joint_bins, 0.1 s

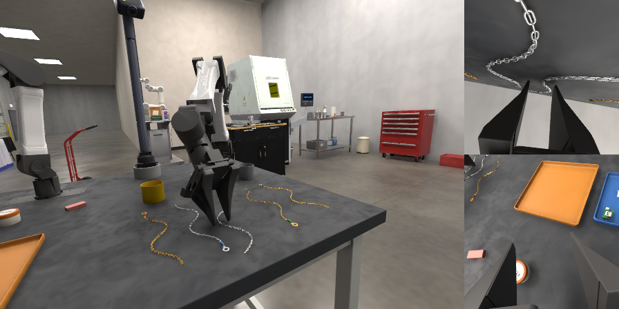R joints -56 -6 138 55 36 85, 305 -368 112, 64 51 -58, 60 -80 -5, 75. L joints 29 24 110 8 116 30, 493 128 13, 70 12 -70, -18 98 -1, 32. Camera 890 -3 228, -91 38 -19, 39 92 -5

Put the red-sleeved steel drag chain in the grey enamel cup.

128 128 128 128 128 128 255 128 128 128 128 128 127 100
